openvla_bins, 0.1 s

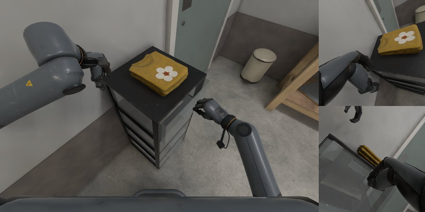R 175 17 672, -39 -1 92, -45 -87 -21, 0, tips 16 42 124, 24 53 125, 6 51 124, -13 52 121. L -195 -92 508, 1 58 82, 0 82 -58, 47, tips 17 -15 124, 26 -78 124, 6 -79 125, -15 -78 121. Base. Head 0 55. Camera 1404, 0 -57 -82

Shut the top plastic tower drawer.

127 128 128 128 128 128 0 128 128 128 128 128 128 128 128 128 128 128 128 128 128 128 128 128 128 125 128 128 128 128 128 128 128 128 128 128 128 128 128 128 128 128 128
